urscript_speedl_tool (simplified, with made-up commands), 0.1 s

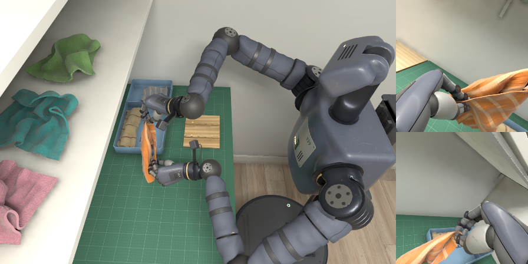R -168 720 639, -35 92 14, -72 -36 60, 0, tips 17 42 123, 23 56 125, 7 54 125, -10 43 56, -22 42 51. L -158 856 550, -60 45 67, 77 9 63, 0, tips 14 -39 125, 24 -47 124, 7 -50 126, -10 -43 56, -22 -42 51. Base. Camera 1840, 0 78 63, 100 0 0

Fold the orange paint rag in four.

right: speedl(in_tool([-0.063, 0.019, 0.029, 0.08, 0.24, -0.28]), a=5)
right: rq_move(254)
right: set_thumb([0.000, 0.000, 0.000])
right: set_index([0.000, 0.000, 0.000])
right: set_middle([0.000, 0.000, 0.000])
right: set_ring([0.000, 0.000, 0.000])
right: set_little([0.000, 0.000, 0.000])
left: speedl(in_tool([0.020, -0.025, -0.045, -0.42, -0.28, 0.33]), a=5)
left: rq_move(255)
left: set_thumb([0.000, 0.000, 0.000])
left: set_index([0.000, 0.000, 0.000])
left: set_middle([0.000, 0.000, 0.000])
left: set_ring([0.000, 0.000, 0.000])
left: set_little([0.000, 0.000, 0.000])
set_base([0.000, 0.000, 0.00])
